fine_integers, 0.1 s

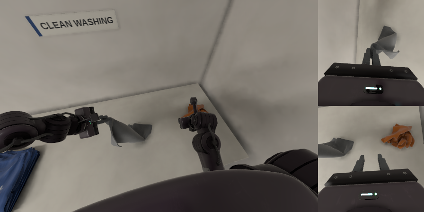R 413 -236 1089, 55 0 -84, 0 -100 0, 40. L 474 146 1170, 53 -42 -74, -82 -1 -58, 6. Base. Head -15 52. Camera 126 -18 1643, 59 -16 -79, -26 -97 0
41324,-23585,108947,-30099,15,-8923,4018,47427,14600,116982,-18566,21179,-10686,552,0,0,0,-2617,9067

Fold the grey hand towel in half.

41331,-23606,108970,-30096,20,-8900,4018,48070,14422,118745,-17988,20984,-11320,717,23,-26,-2,-2599,9076
